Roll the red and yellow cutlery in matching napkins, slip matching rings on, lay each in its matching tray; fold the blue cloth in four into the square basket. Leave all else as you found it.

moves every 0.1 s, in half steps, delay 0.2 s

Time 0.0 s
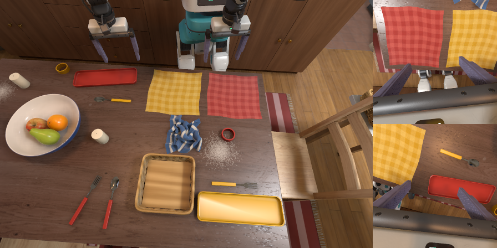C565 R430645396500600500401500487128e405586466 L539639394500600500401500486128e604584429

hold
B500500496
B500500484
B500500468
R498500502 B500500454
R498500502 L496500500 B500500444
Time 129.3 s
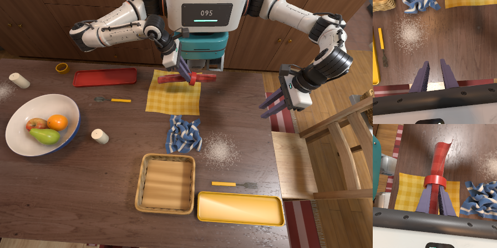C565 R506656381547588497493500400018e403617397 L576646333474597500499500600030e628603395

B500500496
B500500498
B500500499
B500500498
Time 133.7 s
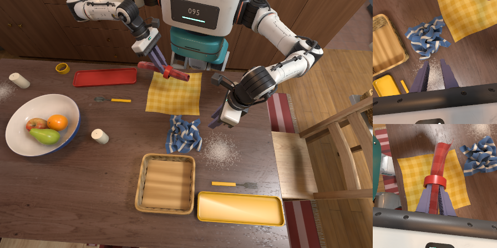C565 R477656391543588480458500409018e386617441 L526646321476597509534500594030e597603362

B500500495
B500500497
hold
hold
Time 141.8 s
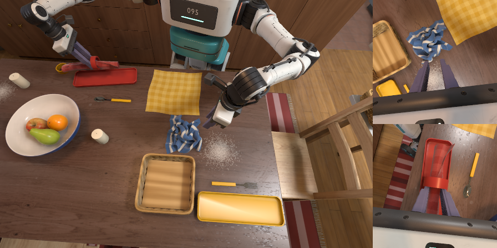C565 R388663405534594503509500400028e380617475 L522646321476597509536500593030e594603360

hold
hold
hold
hold
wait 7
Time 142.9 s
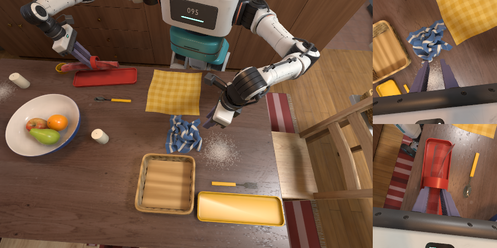C565 R388663405534594503509500400028e380617475 L522646321476597509536500593030e594603360

hold
hold
hold
hold
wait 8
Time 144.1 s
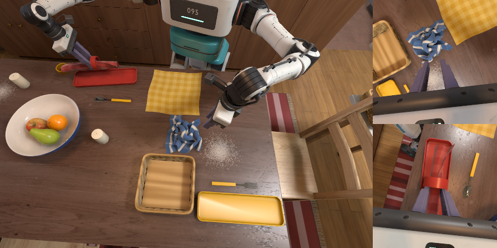C565 R388663405534594503509500400028e380617475 L522646321476597509537500593030e594603360

hold
hold
hold
hold
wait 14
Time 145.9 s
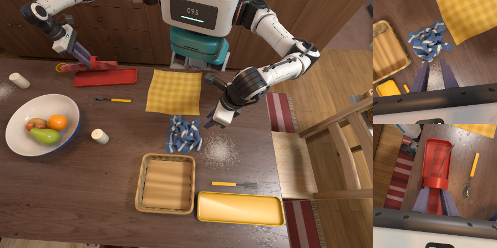C565 R388663405534594503509500400028e380617475 L522646321476597509536500593030e594603360

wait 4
R502504500
R506508500
R510516500
R514524501
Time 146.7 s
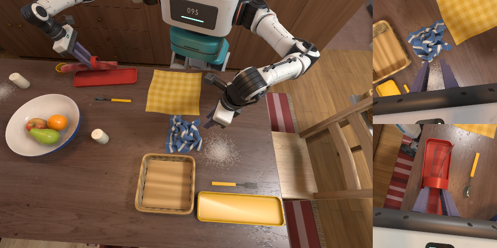C565 R388664405534594503509500400028e380617475 L522646321476597509536500593030e594603360

R518530501
R520534501
R520534503
R520534503
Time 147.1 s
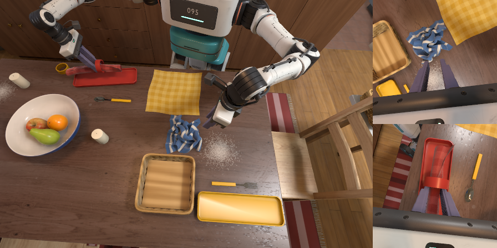C565 R392670405534594503509500400028e380618476 L522646321476597509536500593030e594603360

R518532501
R516528501
R512524500
R508522500
